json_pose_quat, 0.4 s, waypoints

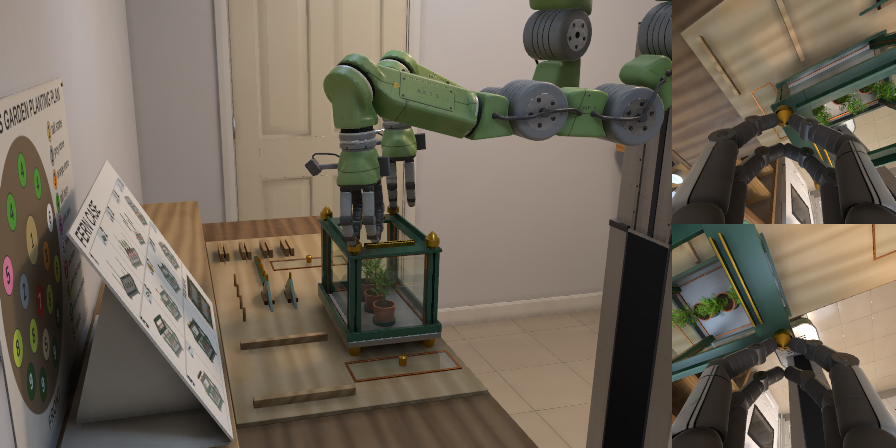R 498 -46 228, -8 3 -100, -34 -94 0, 11, tips 18 -14 146, 18 13 146, -18 7 144, -18 -8 144. L 643 176 228, -7 4 -100, -48 -88 0, 8, tips 19 11 144, 18 -13 146, -18 -4 142, -18 6 142. Base. Camera 942 1194 550, -23 -93 -27, -97 24 -1
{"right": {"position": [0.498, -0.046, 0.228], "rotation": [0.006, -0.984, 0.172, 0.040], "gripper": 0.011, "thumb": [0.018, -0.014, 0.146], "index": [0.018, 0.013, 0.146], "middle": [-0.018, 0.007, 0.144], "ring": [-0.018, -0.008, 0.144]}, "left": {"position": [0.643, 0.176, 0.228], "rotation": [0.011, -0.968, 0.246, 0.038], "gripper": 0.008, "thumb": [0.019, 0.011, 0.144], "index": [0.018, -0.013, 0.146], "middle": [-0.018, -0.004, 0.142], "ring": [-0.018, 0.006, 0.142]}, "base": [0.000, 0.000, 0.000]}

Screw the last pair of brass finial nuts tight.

{"right": {"position": [0.509, -0.035, 0.226], "rotation": [0.023, -0.810, 0.586, 0.036], "gripper": 0.000, "thumb": [0.018, -0.003, 0.142], "index": [0.018, -0.002, 0.141], "middle": [-0.018, -0.001, 0.141], "ring": [-0.018, 0.000, 0.141]}, "left": {"position": [0.656, 0.183, 0.225], "rotation": [0.029, -0.759, 0.649, 0.032], "gripper": 0.000, "thumb": [0.019, -0.011, 0.132], "index": [0.018, 0.023, 0.122], "middle": [-0.018, 0.023, 0.124], "ring": [-0.018, -0.021, 0.124]}}
